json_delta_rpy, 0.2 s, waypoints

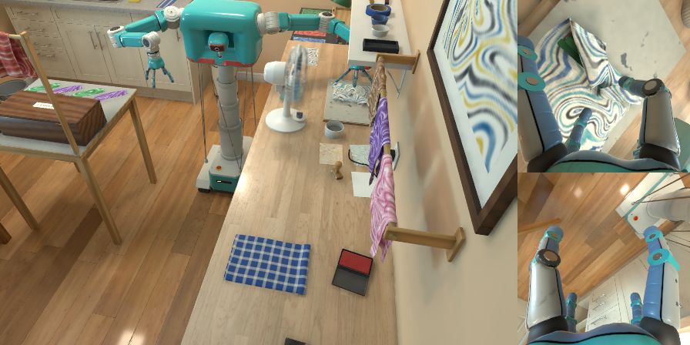R 373 -257 1025, 0 0 -100, 1 100 0, 126, tips 0 -73 123, 72 0 123, 0 72 123, -72 0 123. L 181 763 1000, 42 0 -91, 91 -1 42, 56, tips 0 35 123, 96 0 108, 0 -35 123, -94 0 110. Base. Camera 1994 627 2011, -71 -15 -69, -20 98 -1

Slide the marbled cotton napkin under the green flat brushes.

{"right": {"position": {"x": 0.1, "y": -0.2, "z": 0.1}, "index": {"index_x": -0.1, "index_y": 0.0, "index_z": 0.0}, "middle": {"middle_x": 0.0, "middle_y": -0.1, "middle_z": 0.0}, "ring": {"ring_x": 0.1, "ring_y": 0.0, "ring_z": 0.0}}, "left": {"position": {"x": 11.8, "y": -0.1, "z": 12.1}, "rotation": {"roll": 0.0, "pitch": 7.2, "yaw": 0.0}, "grip": 0.47, "thumb": {"thumb_x": 0.0, "thumb_y": 1.4, "thumb_z": -0.1}, "index": {"index_x": 0.1, "index_y": 0.0, "index_z": -0.1}, "middle": {"middle_x": 0.0, "middle_y": -2.0, "middle_z": -0.1}, "ring": {"ring_x": -2.1, "ring_y": 0.0, "ring_z": -2.1}}}
